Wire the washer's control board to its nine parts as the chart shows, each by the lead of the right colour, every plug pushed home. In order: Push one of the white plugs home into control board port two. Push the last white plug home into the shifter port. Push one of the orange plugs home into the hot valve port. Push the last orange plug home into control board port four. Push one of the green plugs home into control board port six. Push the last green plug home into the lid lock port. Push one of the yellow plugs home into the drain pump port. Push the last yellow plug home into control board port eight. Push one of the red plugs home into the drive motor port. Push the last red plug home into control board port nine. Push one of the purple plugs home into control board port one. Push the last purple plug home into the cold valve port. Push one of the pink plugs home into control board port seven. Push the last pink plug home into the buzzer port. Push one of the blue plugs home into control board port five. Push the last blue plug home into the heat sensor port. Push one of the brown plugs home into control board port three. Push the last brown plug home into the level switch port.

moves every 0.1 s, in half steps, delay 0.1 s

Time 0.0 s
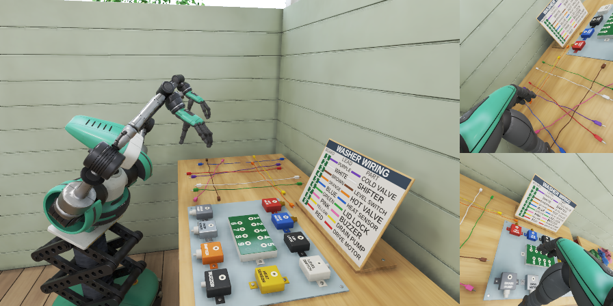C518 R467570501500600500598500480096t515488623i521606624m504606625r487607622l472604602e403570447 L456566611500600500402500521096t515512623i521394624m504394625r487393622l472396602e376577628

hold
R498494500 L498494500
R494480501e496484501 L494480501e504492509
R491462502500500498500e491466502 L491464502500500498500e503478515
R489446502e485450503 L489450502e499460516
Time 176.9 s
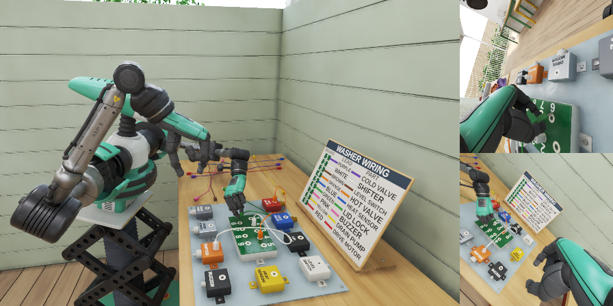C518 R480552385498600500591502541016t515525624i515568626m507543574r490540566l479539560e410569369 L509627464535591477556500583003t517466625i516441626m507455564r490457556l478459551e478602569

hold
hold
hold
Lt502492498
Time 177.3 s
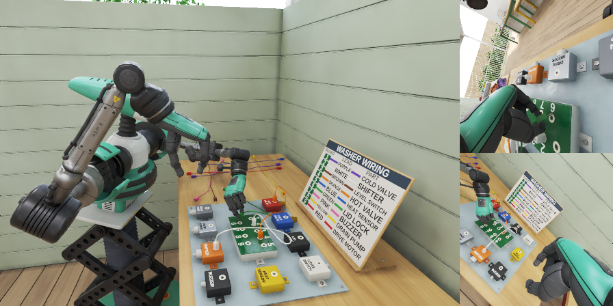C518 R480552385498600500591502541016t515525624i515568626m507543574r490540566l479539560e410569369 L509627464535591477556500583003t515466625i516441626m507455564r490457556l478459551e478602569

hold
hold
hold
hold
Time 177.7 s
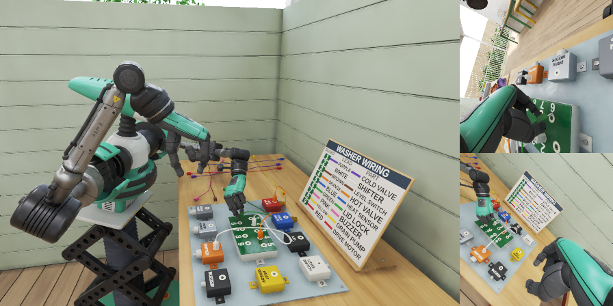C518 R480552385498600500591502541016t515525624i515568626m507543574r490540566l479539560e410569369 L509627464535591477556500583003t516466625i516442626m507455564r490457556l478459551e478602569

hold
hold
hold
hold
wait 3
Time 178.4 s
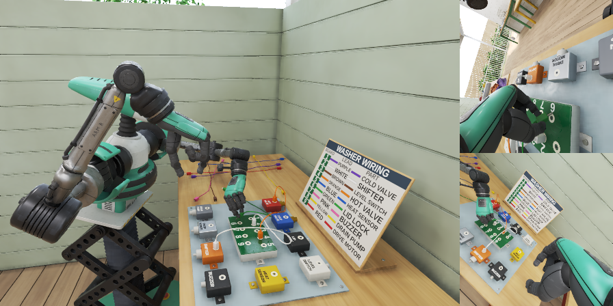C518 R480552385498600500591502541016t515525624i515568626m507543574r490540566l479539560e410569369 L509627464535591477556500583003t516466625i516442626m507455564r490457556l478459551e478602569

hold
hold
hold
hold
hold
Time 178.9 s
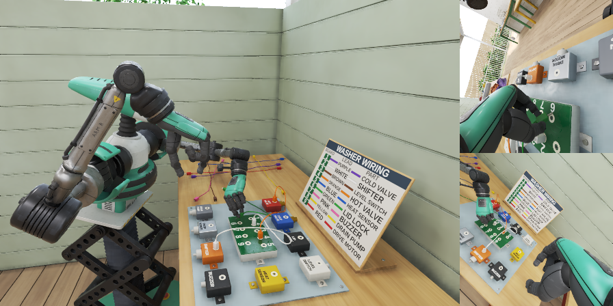C518 R480552385498600500591502541016t515525624i515568626m507543574r490540566l479539560e410569369 L509627464535591477556500583003t516466625i516442626m507455564r490457556l478459551e478602569

hold
hold
hold
hold
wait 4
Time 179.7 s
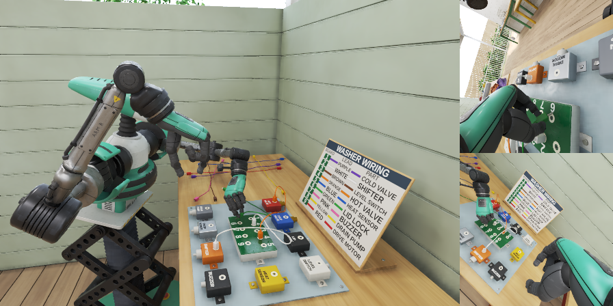C518 R480552385498600500591502541016t515525624i515568626m507543574r490540566l479539560e410569369 L509627464535591477556500583003t516466625i516442626m507455564r490457556l478459551e478602569

hold
hold
hold
hold
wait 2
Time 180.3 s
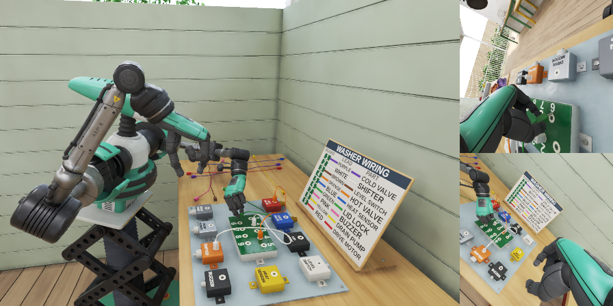C518 R480552385498600500591502541016t515525624i515568626m507543574r490540566l479539560e410569369 L509627464535591477556500583003t516466625i516442626m507455564r490457556l478459551e478602569

hold
hold
hold
hold
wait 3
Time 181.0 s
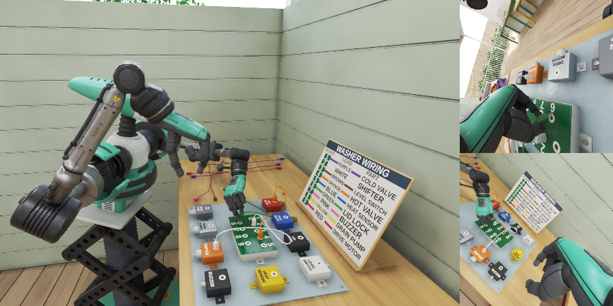C518 R480552385498600500591502541016t515525624i515568626m507543574r490540566l479539560e410569369 L509627464535591477556500583003t516466625i516442626m507455564r490457556l478459551e478602569

hold
hold
hold
hold
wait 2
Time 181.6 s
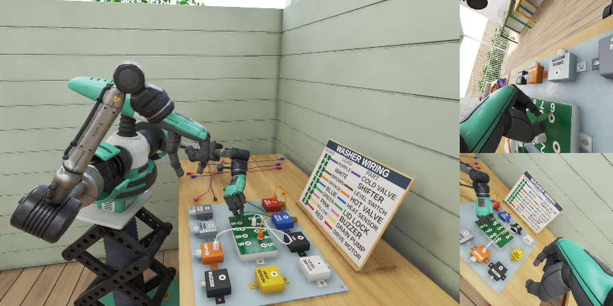C518 R480552385498600500591502541016t515525624i515568626m507543574r490540566l479539560e410569369 L509627464535591477556500583003t516466625i516442626m507455564r490457556l478459551e478602569

hold
L500498500
L507496497505502497500
L511494494507504493500
L509496494507502495500
L505502495
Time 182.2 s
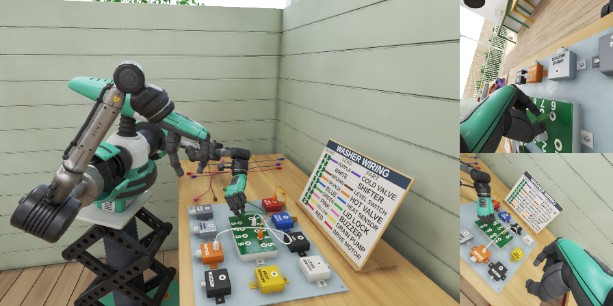C518 R480552385498600500591502541016t515525624i515568626m507543574r490540566l479539560e410569369 L510626463537591479557496582003t516466625i516442626m507455564r490457556l478459551e479600566

L503506496
L501508496
L501506496
L501506494
